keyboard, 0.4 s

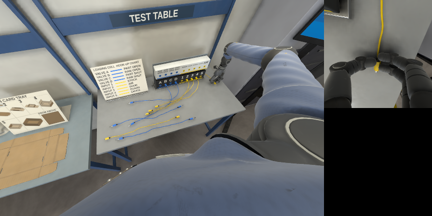R 553 832 848, 0 100 -2, 93 0 37, 3, tips 0 -15 158, 15 9 160, -15 12 160. Base. Head -17 57. Camera 840, 0 85 53, 100 0 0

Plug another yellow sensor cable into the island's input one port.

> d17 r40 s34 x3 thumb 0 2 -1 index 0 -2 -1 middle 0 -2 -1 B 0 0 -0.1
